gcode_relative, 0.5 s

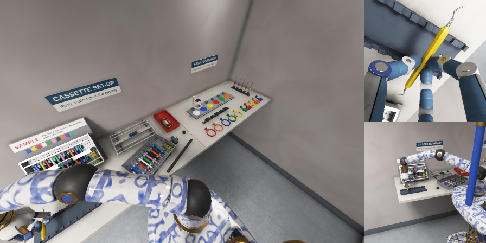R 419 523 67, 0 0 -100, 2 100 0, 8, tips 0 -15 147, 9 7 145, -8 7 146. Base. Camera 3 100 733, 55 -45 -71, -64 -77 0

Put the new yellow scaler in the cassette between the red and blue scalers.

G91 G1 X-1.3 Y-97.5 Z17.4 A-0.1 B0.0 C4.4 S0.0
